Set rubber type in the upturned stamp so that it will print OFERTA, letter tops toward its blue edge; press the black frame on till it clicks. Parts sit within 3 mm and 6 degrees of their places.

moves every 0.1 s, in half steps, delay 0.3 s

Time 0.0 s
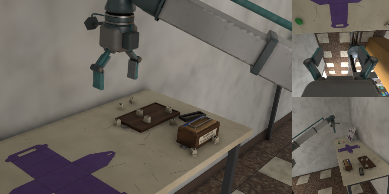C523 R490585457500600500566500575096e513537451

hold
B504500500
B514500500
B528500500
B541500499
B551500499
B558500499
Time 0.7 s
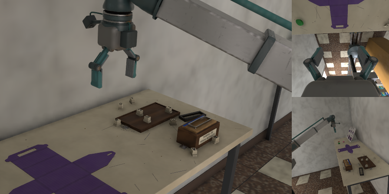C523 R488584459500600500566500575096e511536452

B562501499
B562501499
B558500500
B550500500
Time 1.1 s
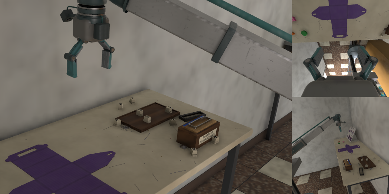C523 R471585475500600500566500575096e496537466

B540500499
B528500499
B514500500
hold
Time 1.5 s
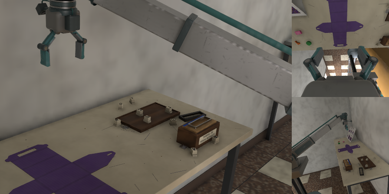C523 R452585491500600500566500575096e477536483

hold
hold
hold
hold
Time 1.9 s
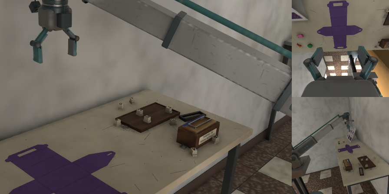C523 R448585494500600500566500575096e471537489

hold
R523504520498512499500
R548510542499528497500
R581516569497546497500
R605520587495560496500
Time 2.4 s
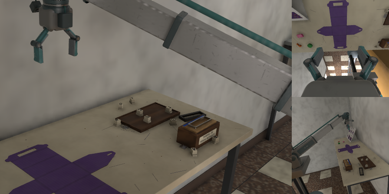C523 R449585494500600500566500575096e471537488

R618524598493568496500
R625526604493570496500
R624526606493572496500
R624526606492572498500
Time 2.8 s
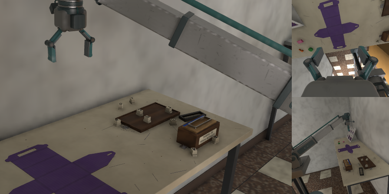C523 R459587503501600498580500560096e481539497

R624526606492572498500
R624526606492572500500
R624526606492572500500
R624526606492572500500
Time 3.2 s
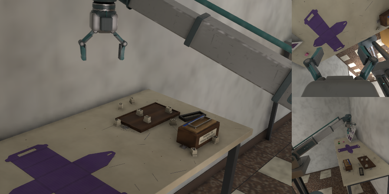C523 R479591520501600493597500523096e500543514

R624524606494572500500
R622524605493572502500
R617524601493568502500
R609522595495562503500
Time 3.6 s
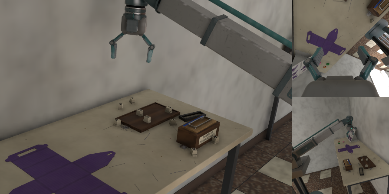C523 R499595537498599488599500483096e520547531

R586518573495548503500
R560512550497534501500
R532506527
R513502512500510500500
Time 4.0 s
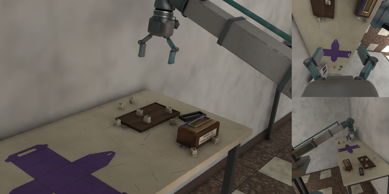C523 R519599554491599486585500447096e541551546

hold
R502500501
hold
hold
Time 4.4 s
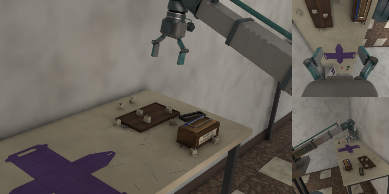C523 R526601560489598487576500434096e549553551

R500500500
R496504505500496500460
R480520525503484499460
R460542548503468499460
R442562572505440497500
R432576586506416495460
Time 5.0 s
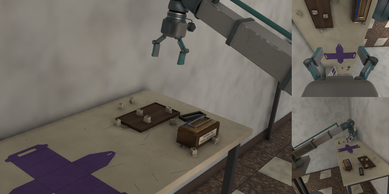C523 R526601561488598487575500434096e549553551

R428580591509398497460
R428582591509390499471
R430582589510386501500
R430582589510384501500
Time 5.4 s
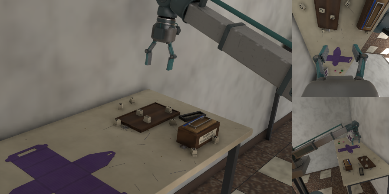C523 R519609570494599486590500457063e539560561

R428584589510384503500
R429586587510384503500
R431586587509384505500
R432590586508386507500
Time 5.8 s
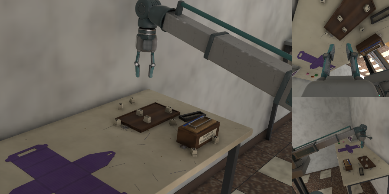C523 R507623585501599490598500518034e524571573

R432596584508390509500
R435600580506400508500
R452588560504426508500
R469572539503454505500
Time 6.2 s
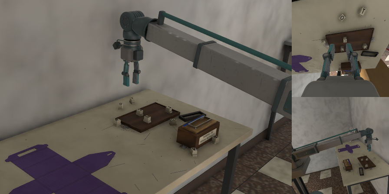C523 R496637599504600497568500574034e511583584

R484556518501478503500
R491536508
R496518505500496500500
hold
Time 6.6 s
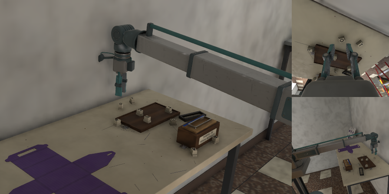C523 R487651610500600500528500596034e504596592

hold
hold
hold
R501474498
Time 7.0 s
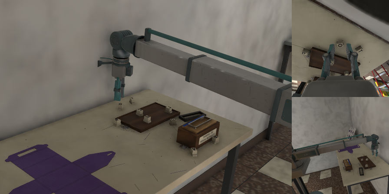C523 R486656611500600500523500597034e504600594

R505444497
R525410495
R545394489
R559404487
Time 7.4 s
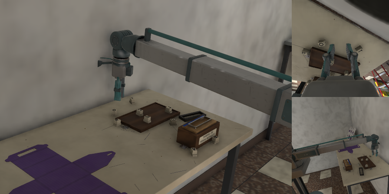C523 R486655611500600500523500597034e504599594

R559426485
R541456490
R522478496
hold
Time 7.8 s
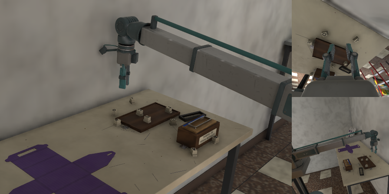C523 R492640610500600500523500597034e509586592

hold
hold
R477524478500494500500
R454550459500490500500
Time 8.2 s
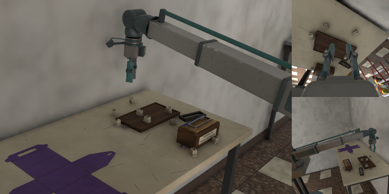C523 R497635609500600500523500597034e514581591

R430580436500482500500
R421594430500480500500
R433594439500480500500
R451584455500486500500
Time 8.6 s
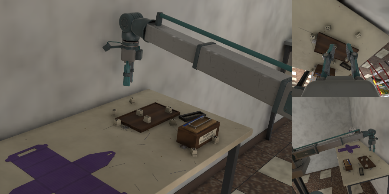C523 R493639605500600500520500598034e511583588

R472556475
R487530488
hold
hold
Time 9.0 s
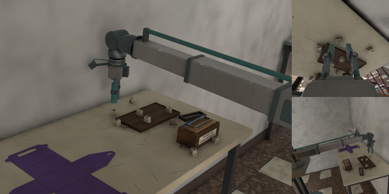C523 R482654596501600500510500599034e501596580

hold
hold
R500516500
R500534500500502500500
R500546500
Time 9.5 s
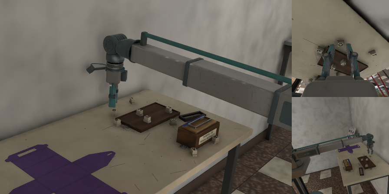C523 R481656595500600500510500600034e500600578

R499544502
R500530500500502500500
hold
hold
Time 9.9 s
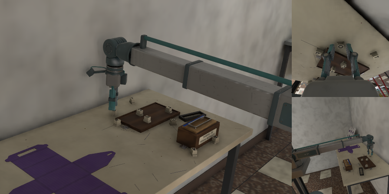C523 R481660595500600500510500599034e500604578

hold
hold
R500500500500500500480
hold
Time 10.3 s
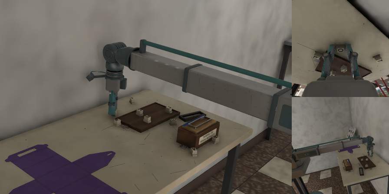C523 R481664595500600500511500599034e500607578

hold
hold
hold
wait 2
R500500500500500500494
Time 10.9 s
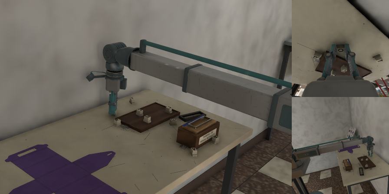C523 R481664595500600500511500599020e500607578

R509486497500498500500
R526460491500496500500
R555440479500486500500
R588432467500474500500
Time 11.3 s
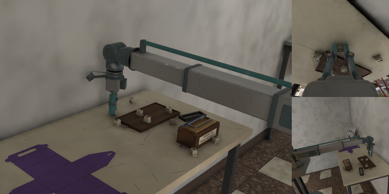C523 R481664595500600500511500599019e500607578

R616434457500462500500
R633442449500454500500
R640448447500450500500
R642454446500448500500
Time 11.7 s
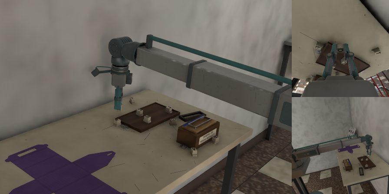C523 R488656592500600500505500600019e507600575

R642460446500448500500
R644462446500446500500
R645466445501446498500
R645470445501446498500
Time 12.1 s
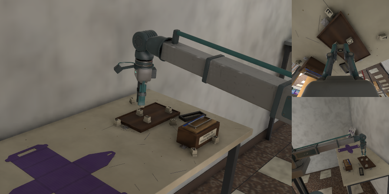C523 R510647584500600500478500598019e528592566

R647474445501448498500
R647478443498448499500
R643490444498454499500
R634504447500462500500
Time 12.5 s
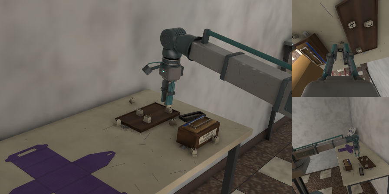C523 R534642575500600501450499587019e551588556

R607520460500474500500
R567536475501484498500
R531538489
hold
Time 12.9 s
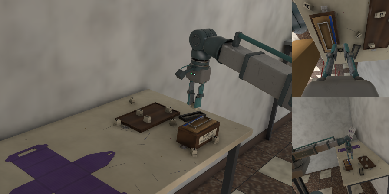C523 R557639566499600500429499570019e573586547

hold
hold
hold
R500502500
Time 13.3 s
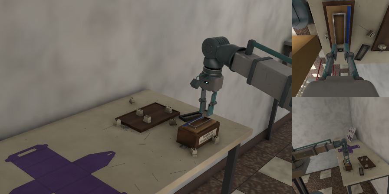C523 R565645563500600500424500565019e580591543

R500504500
R500506500
R500508500
R500510500
R500512500
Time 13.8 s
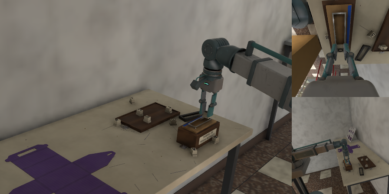C523 R566645563500600500424500565019e580591543

R501512503
R501510503
R503508503
hold
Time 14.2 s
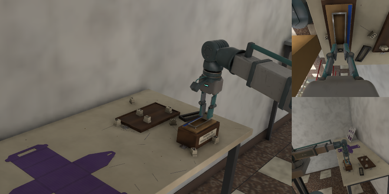C523 R566647563500600500424500565019e580592543

hold
hold
R500502500500500500515
hold
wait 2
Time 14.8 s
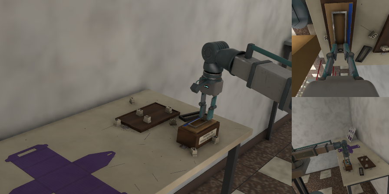C523 R566648563500600500424500565019e581594543

hold
hold
R500486500
R500460500
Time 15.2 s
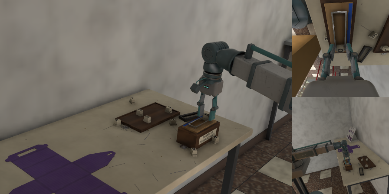C523 R566648563500600500424500565034e581594543

R484440503500506500500
R454430507500516500500
R413442511500536500500
R374464515500562500500
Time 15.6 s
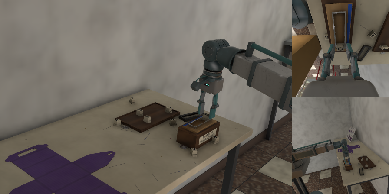C523 R566645563500600500424500565034e581592543

R350488518500582500500
R337506520500594500500
R333518519499600502500
R333524519499604502500
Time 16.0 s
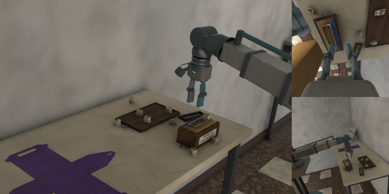C523 R552636565500600500441500581034e571584545

R333530519499604502500
R335536520499604502500
R337544519499602502500
R342554518500596500500
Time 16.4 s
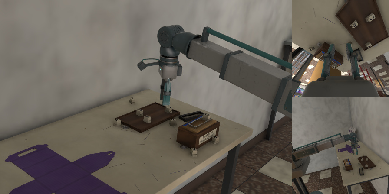C523 R525639568500600500492500600034e546585550

R364560514500580500500
R402568512500554500500
R441558507
R474538502499512502500
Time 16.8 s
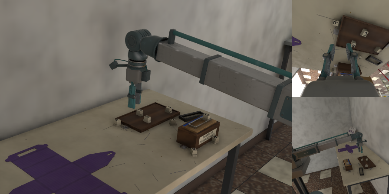C523 R499646571500600500546500589034e521590555

hold
R498504499
hold
hold
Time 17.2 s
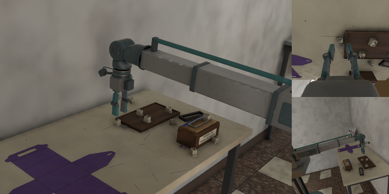C523 R489655573500600500561500579034e508599557

R500518500
R500534500
R500546500
R498544499
R500530500
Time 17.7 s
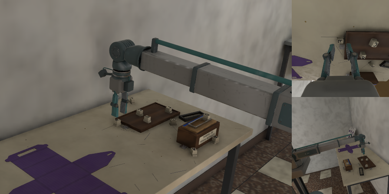C523 R489656573500600500561500579034e508599557

hold
R500506500
hold
hold
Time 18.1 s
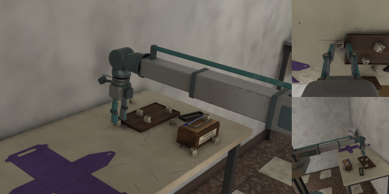C523 R488663573500600500561500579034e508605557

R500500500502500501480
hold
hold
hold
hold
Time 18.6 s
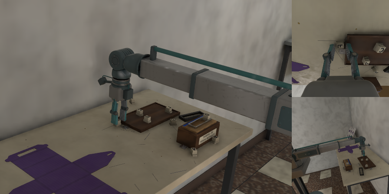C523 R488663573500600500561500579034e508606557

hold
R500496500
R500474500498500499494
R506448500498502499500
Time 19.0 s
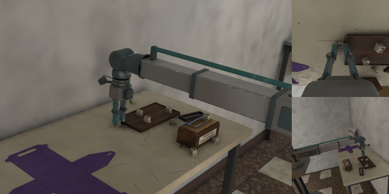C523 R488663573500600501561500579019e508606557

R535424494498518499500
R573414487500538500500
R613420481500566500500
R639432476500588500500
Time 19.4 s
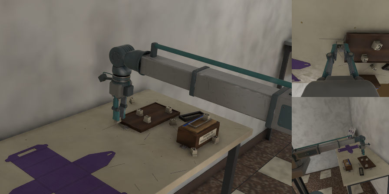C523 R489658573500600500562500579019e508603557

R654446475500604500500
R659454472500610500500
R664460471500612500500
R664466471500614500500
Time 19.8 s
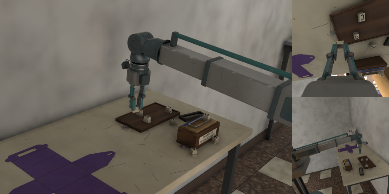C523 R506646570499600500586501551019e523592554

R666474472498614499500
R666482472499612497500
R659496472499598497500
R644512474501580498500
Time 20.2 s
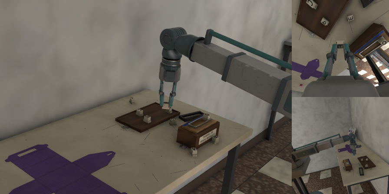C523 R533639565499600500600501490019e548586548

R602532481501552498500
R558542489500530500500
R522536496
R506520500500504500500
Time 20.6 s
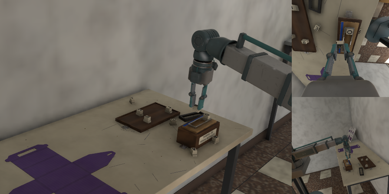C523 R558639561499600500581501441019e572585542

hold
R500502500
hold
hold
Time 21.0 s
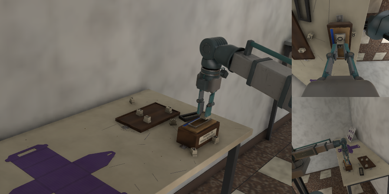C523 R563644560500600500575500434019e579590540

R500502500
R500504500
R500508500
R500510500
R500512500
R499512502
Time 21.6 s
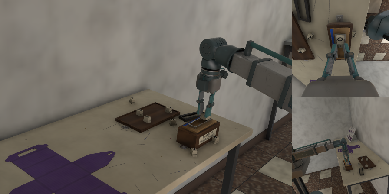C523 R563644560500600500576500435019e579590540

R499512502
R501508503
hold
R501502503
